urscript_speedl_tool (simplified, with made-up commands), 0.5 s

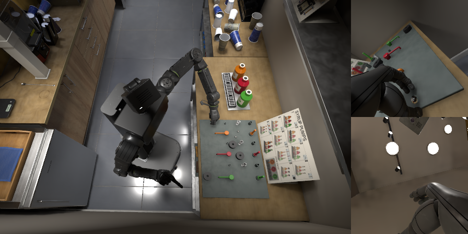R -12 903 76, 66 -57 -50, -51 -82 26, 81, tips 13 -10 103, 18 89 104, 3 90 105, -11 90 102, -24 88 86. L 246 1246 542, -1 100 -1, -20 1 98, 34, tips 13 -15 105, 20 -62 105, 6 -62 105, -9 -34 55, -18 -32 51. Base. Camera 1275, -1 91 42, 100 1 0

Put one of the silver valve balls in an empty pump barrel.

right: speedl(in_tool([0.000, 0.000, 0.000, 0.00, 0.00, 0.00]), a=5)
right: rq_move(0)
right: set_thumb([0.000, 0.000, 0.000])
right: set_index([0.000, 0.000, 0.000])
right: set_middle([0.000, 0.000, 0.000])
right: set_ring([0.000, 0.000, 0.000])
right: set_little([0.000, 0.000, 0.000])
left: speedl(in_tool([0.000, 0.000, 0.005, 0.00, 0.00, 0.00]), a=5)
left: rq_move(198)
left: set_thumb([0.000, -0.011, 0.000])
left: set_index([0.000, 0.015, 0.000])
left: set_middle([0.000, 0.015, 0.000])
left: set_ring([0.000, 0.000, 0.000])
left: set_little([0.000, 0.000, 0.000])
set_base([0.000, 0.000, 0.000])
